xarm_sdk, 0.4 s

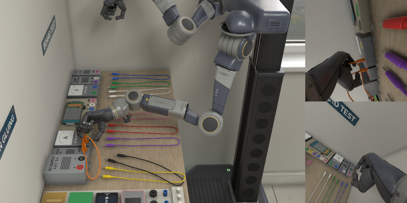R 537 -117 340, 0 0 -100, 100 0 0, 6, tips 17 32 106, 18 62 108, 6 43 74, -10 40 66, -21 39 60. L 629 355 68, 36 83 -42, -93 37 -8, 11, tips 18 -28 108, 17 -66 108, 6 -44 73, -10 -40 65, -22 -40 57. Base. Camera 421 1518 999, -3 -83 -55, -100 3 1
right.set_servo_cartesian([536.6, -116.5, 340.4, -179.9, 0.1, 90.0])
right.set_gripper_position(51)
right.move_thumb(17.2, 31.9, 105.9)
right.move_index(17.8, 62.1, 108.0)
right.move_middle(6.1, 43.2, 74.2)
right.move_ring(-9.6, 40.2, 66.4)
right.move_little(-21.2, 39.4, 59.9)
left.set_servo_cartesian([629.1, 355.0, 67.9, -169.1, 64.6, -101.6])
left.set_gripper_position(99)
left.move_thumb(17.9, -28.5, 107.6)
left.move_index(17.3, -65.7, 108.0)
left.move_middle(6.5, -43.6, 72.7)
left.move_ring(-9.9, -40.1, 65.1)
left.move_little(-21.9, -39.6, 57.0)
base.move(0.0, 0.0, 0.0)

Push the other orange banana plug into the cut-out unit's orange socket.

right.set_servo_cartesian([536.6, -116.4, 340.1, -179.8, 0.1, 90.0])
right.set_gripper_position(53)
right.move_thumb(17.2, 31.8, 106.0)
right.move_index(17.1, 62.3, 107.6)
right.move_middle(6.0, 43.3, 75.0)
right.move_ring(-9.7, 40.9, 66.1)
right.move_little(-20.4, 39.4, 59.7)
left.set_servo_cartesian([627.4, 351.4, 76.5, -169.0, 64.7, -101.7])
left.set_gripper_position(89)
left.move_thumb(18.0, -28.8, 106.6)
left.move_index(17.3, -65.2, 107.6)
left.move_middle(6.0, -43.9, 77.3)
left.move_ring(-9.9, -40.2, 65.6)
left.move_little(-21.3, -38.7, 60.0)
base.move(-0.1, -0.2, 0.0)
